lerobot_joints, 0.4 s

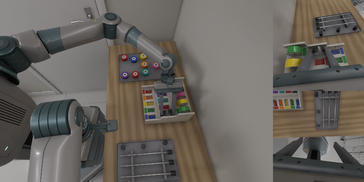R joints 98 17 -79 119 -77 98 -77, 442 -5 1061, 0 0 -100, 0 -100 0, 128. L joints 78 45 -88 80 115 -56 -56, 713 192 890, 11 -63 -77, -98 -18 0, 49. Torso joints 688. Base. Camera 600 -58 1556, -8 47 -88, 99 11 -3
{"right_j1.pos": 98.1, "right_j2.pos": 17.3, "right_j3.pos": -78.9, "right_j4.pos": 119.1, "right_j5.pos": -76.7, "right_j6.pos": 98.0, "right_j7.pos": -76.5, "right_grip.pos": 100, "left_j1.pos": 78.4, "left_j2.pos": 45.2, "left_j3.pos": -87.7, "left_j4.pos": 80.4, "left_j5.pos": 115.1, "left_j6.pos": -56.4, "left_j7.pos": -56.1, "left_grip.pos": 38, "t1.pos": 687.6, "forward.pos": 0.0, "left.pos": 0.0, "turn_left.pos": 0.0}

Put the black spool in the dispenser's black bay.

{"right_j1.pos": 98.1, "right_j2.pos": 17.3, "right_j3.pos": -78.9, "right_j4.pos": 119.1, "right_j5.pos": -76.7, "right_j6.pos": 98.0, "right_j7.pos": -76.5, "right_grip.pos": 100, "left_j1.pos": 78.2, "left_j2.pos": 45.2, "left_j3.pos": -87.6, "left_j4.pos": 80.3, "left_j5.pos": 115.1, "left_j6.pos": -56.3, "left_j7.pos": -56.2, "left_grip.pos": 50, "t1.pos": 687.6, "forward.pos": 0.0, "left.pos": 0.0, "turn_left.pos": 0.0}
